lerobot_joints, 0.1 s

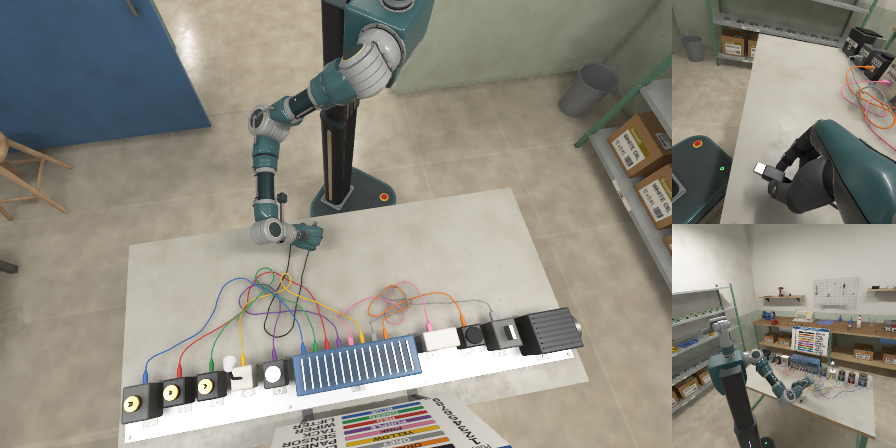R joints -49 18 60 92 92 -91 -70, 56 -435 48, -13 39 -91, 95 32 0, 5, tips 16 31 125, 16 57 125, 7 45 63, -11 43 56, -22 42 51. Torso joints 806. Base. Camera 330 -775 1142, -19 34 -92, 86 51 1
{"j1.pos": -49.2, "j2.pos": 17.9, "j3.pos": 60.3, "j4.pos": 92.0, "j5.pos": 92.0, "j6.pos": -91.3, "j7.pos": -69.9, "grip.pos": 5, "thumb_x.pos": 16.4, "thumb_y.pos": 30.7, "thumb_z.pos": 124.8, "index_x.pos": 16.1, "index_y.pos": 56.9, "index_z.pos": 125.4, "middle_x.pos": 6.7, "middle_y.pos": 44.7, "middle_z.pos": 62.8, "ring_x.pos": -10.5, "ring_y.pos": 42.6, "ring_z.pos": 55.7, "little_x.pos": -22.1, "little_y.pos": 41.7, "little_z.pos": 51.0, "t1.pos": 805.9, "forward.pos": 0.0, "left.pos": 0.0, "turn_left.pos": 0.0}

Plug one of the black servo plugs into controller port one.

{"j1.pos": -46.7, "j2.pos": 13.9, "j3.pos": 59.3, "j4.pos": 98.8, "j5.pos": 88.8, "j6.pos": -84.9, "j7.pos": -58.9, "grip.pos": 0, "thumb_x.pos": 16.6, "thumb_y.pos": 41.6, "thumb_z.pos": 121.9, "index_x.pos": 17.8, "index_y.pos": 47.1, "index_z.pos": 121.7, "middle_x.pos": 6.7, "middle_y.pos": 44.7, "middle_z.pos": 62.8, "ring_x.pos": -10.7, "ring_y.pos": 42.9, "ring_z.pos": 55.4, "little_x.pos": -21.5, "little_y.pos": 41.3, "little_z.pos": 51.4, "t1.pos": 805.9, "forward.pos": 0.0, "left.pos": 0.1, "turn_left.pos": 0.0}
